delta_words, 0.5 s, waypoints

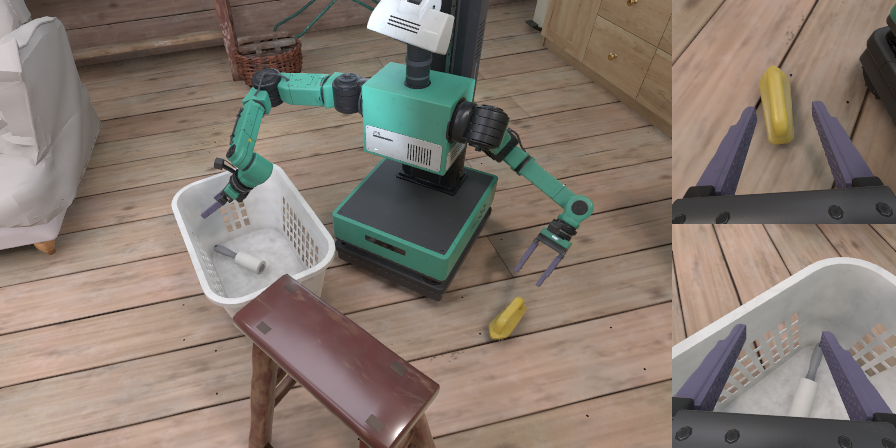R -434 879 1030, -75 65 13, 23 8 97, 77. L 480 1040 841, -54 74 -40, -66 -9 74, 57. Camera 1217, -5 69 72, 100 7 0

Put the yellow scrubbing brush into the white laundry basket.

R right 0 L right 16 down 15 away 14 tipnear 1 ccw 3 tipright 3
